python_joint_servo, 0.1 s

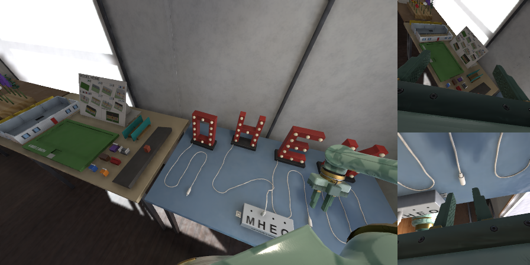R joints -14 76 -19 79 125 -99 52, 167 -536 80, -43 31 -85, -57 -82 -1, 30. L joints -1 70 61 138 -143 103 15, 362 444 616, 95 10 -29, 17 -96 23, 110. Torso joints 465. Base. Head -17 44. Camera 107 -25 686, 68 -21 -70, -29 -96 0
right.servo_j([-0.240, 1.318, -0.337, 1.380, 2.190, -1.720, 0.899])
right.gripper.move(0.030)
left.servo_j([-0.024, 1.221, 1.057, 2.414, -2.496, 1.797, 0.260])
left.gripper.move(0.110)
torso.move(0.465)
base.move(0.000, 0.000, 0.000)
head.move(-0.298, 0.774)

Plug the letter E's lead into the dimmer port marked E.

right.servo_j([-0.170, 1.256, -0.370, 1.327, 2.154, -1.777, 0.916])
left.servo_j([-0.024, 1.221, 1.060, 2.415, -2.496, 1.799, 0.259])
head.move(-0.296, 0.774)
